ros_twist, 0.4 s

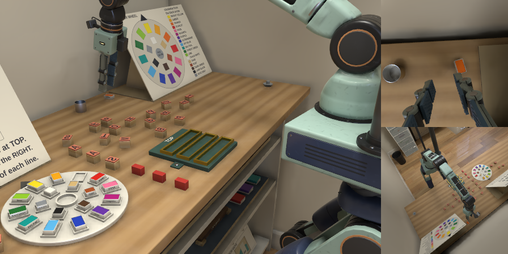R 752 113 72, 28 -3 -96, 37 -92 14, 36. Base. Camera -229 817 435, 61 -69 -40, -75 -66 0

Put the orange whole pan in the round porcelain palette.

twist: {linear: {x: 0.076, y: -0.066, z: -0.044}, angular: {x: 0.07, y: -0.06, z: -0.16}}
gripper: {position: 0.036}
cmd_vel: {linear: {x: 0.000, y: 0.000}, angular: {z: 0.000}}
